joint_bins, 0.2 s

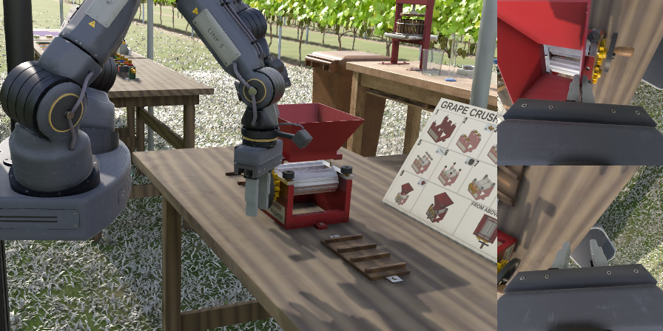R joints -48 54 -58 110 37 42 5, 436 -168 122, 0 1 -100, -51 -86 -1, 36. L joints -29 31 -7 105 -42 44 -20, 492 99 224, 32 11 -94, -89 -30 -34, 3. Torso joints 589. Base. Camera 324 -1292 519, 8 96 -27, 100 -7 4

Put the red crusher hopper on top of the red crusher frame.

128 128 128 128 128 128 128 84 128 130 127 130 126 123 131 0 128 128 128 128
